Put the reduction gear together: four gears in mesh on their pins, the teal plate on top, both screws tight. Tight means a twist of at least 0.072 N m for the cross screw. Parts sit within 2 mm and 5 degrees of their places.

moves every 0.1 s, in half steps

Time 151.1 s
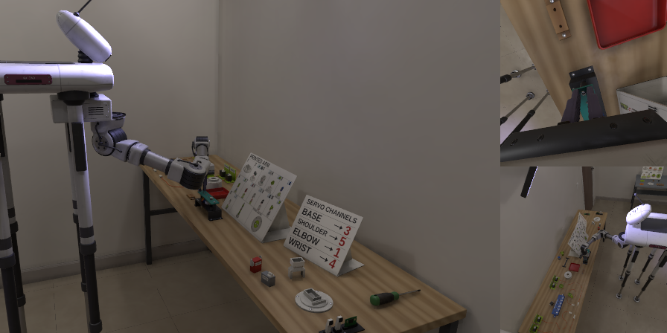C514 R446655735500600500593500537014e447610646

R500500500500452500500
R500500500500406500500
R500500500500390500500e506478499
R500500500500388500500
R500500500500386500500
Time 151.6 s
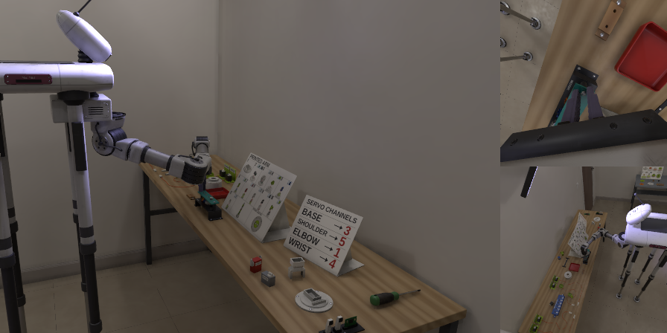C514 R446655735500600500531500595014e448605645

R500500500500386500500
R500500500500386500500
R500498500500388500500e504482498
R500500500500388500500
R500500500500386500500
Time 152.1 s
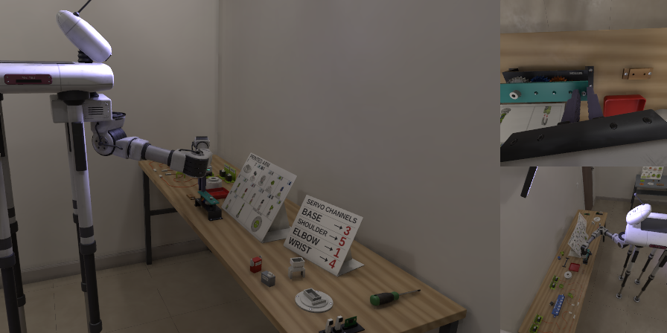C514 R446655735501600500431500573014e450598645

R500500500500386500500
R500500500500388500500e502484502
R500500500500388500500
R500500500500386500500
R500500500500386500500
